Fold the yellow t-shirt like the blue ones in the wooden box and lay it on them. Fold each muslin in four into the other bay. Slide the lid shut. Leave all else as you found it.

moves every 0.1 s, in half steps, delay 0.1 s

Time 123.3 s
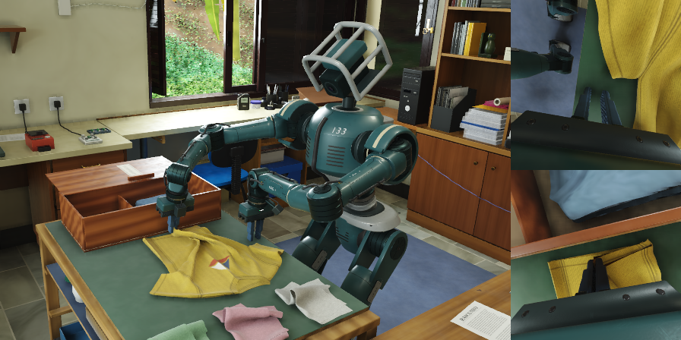C519 R442685624487597521582498557002e468622684 L508690624494599508418500443019e553629557

R486500488
R486500488496498503500
R486500488
R484500487
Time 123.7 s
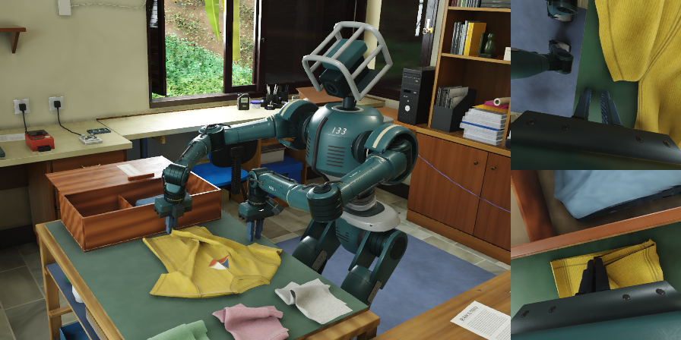C519 R441685623488597521582498558002e468622682 L508690624494599508418500443019e553629557

R484500487
R484500487
R482500487
hold
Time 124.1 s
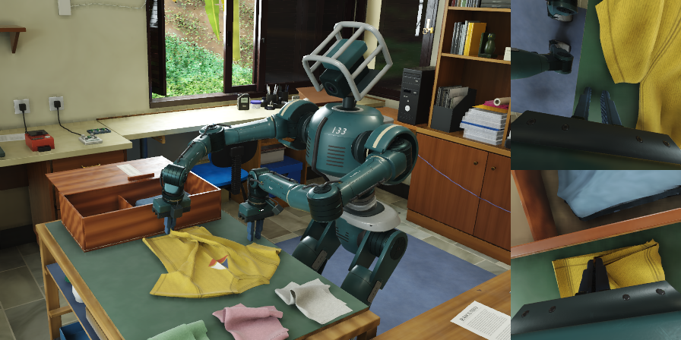C519 R440686622488597521582497558002e469622681 L508690624494599508418500443019e553629557

hold
hold
hold
R484498487
R482498487
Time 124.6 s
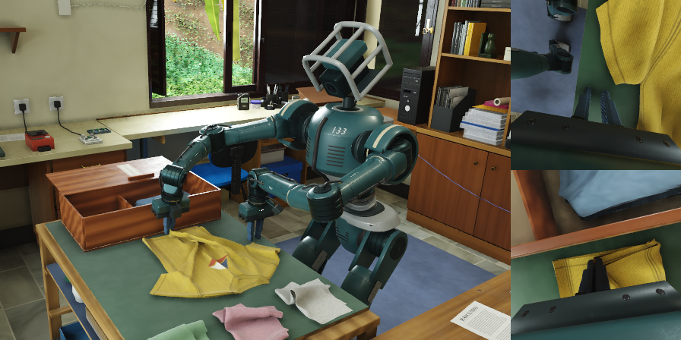C519 R439686622488597521582497558002e469622680 L508690624494599508418500443019e553629557

R483498485
R481498484
R481498484
R481498484495500506500
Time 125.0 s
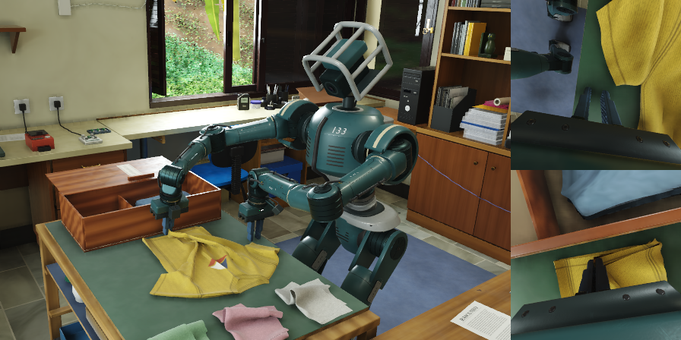C519 R439686621489597522582496558002e469622679 L508690624494599508418500443019e553629557

hold
hold
L498524499
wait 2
R481498484
R478498482
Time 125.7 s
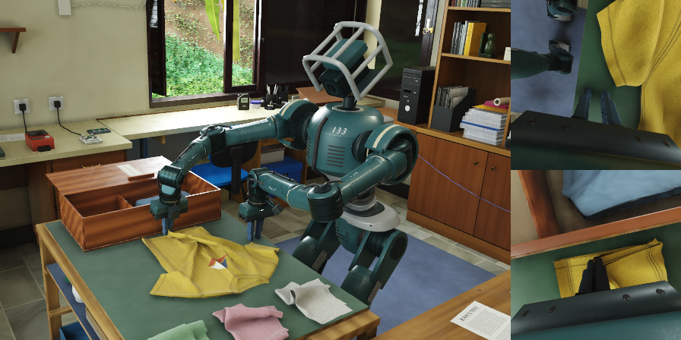C519 R438686621489597522582496558002e469622678 L508690624494599508418500443019e553629557

R478498482
R478498482
R476496481
R476496481
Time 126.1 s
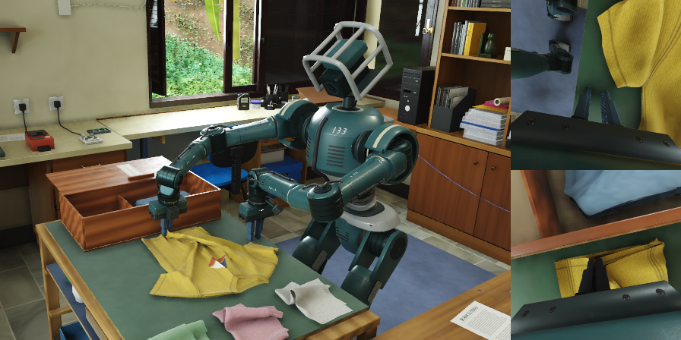C519 R438686620490597523582495558003e470622677 L508690624494599508418500443019e553629557

hold
R479496480
hold
hold
